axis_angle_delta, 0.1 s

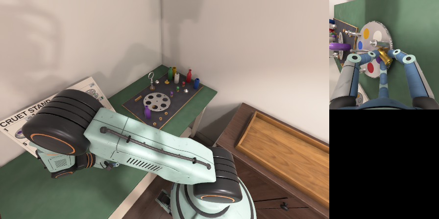R 346 117 830, -21 -71 -68, 19 65 -74, 22, tips 0 -21 147, 16 8 149, -17 7 147. Base. Camera 23 153 1504, 41 -47 -78, -76 -65 0

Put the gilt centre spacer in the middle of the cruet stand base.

position: -0.1 -0.1 -0.1; rotation: -0.12 0.99 -0.12 0.2; gripper: 0.7; thumb: 0.0 -0.1 0.0; index: -0.7 -0.2 -0.1; middle: 0.5 0.2 0.0
